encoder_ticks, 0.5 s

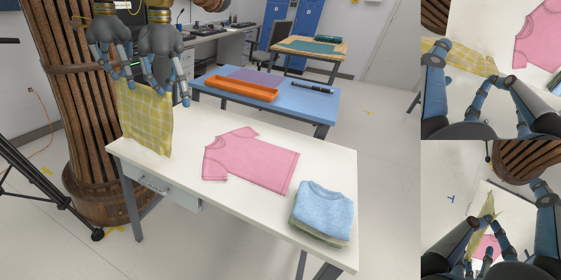R joints 29 71 -108 127 64 -88 9, 427 4 979, 0 0 -100, -4 100 0, 0, tips 0 -7 180, 116 0 177, -1 11 180, -116 0 177. L joints 38 58 -89 106 59 -99 -22, 616 83 979, 0 0 -100, -4 100 0, 0, tips 0 6 179, 116 0 177, 0 -10 180, -116 0 177. Torso joints 478. Base. Camera 1191 -205 1231, -63 53 -57, 61 79 6
2375,2855,820,3489,2775,1051,2150,0,0,-7,180,116,0,177,-1,11,180,-116,0,177,2476,2711,1033,3251,2720,922,1794,0,0,6,179,116,0,177,0,-10,180,-116,0,177,478,0,0,2048

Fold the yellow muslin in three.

2348,2829,801,3460,2745,1059,2160,1,0,23,160,115,0,177,0,-29,150,-116,0,177,2512,2692,1003,3255,2695,942,1775,0,0,-19,160,116,0,177,0,29,149,-115,0,177,478,0,0,2048
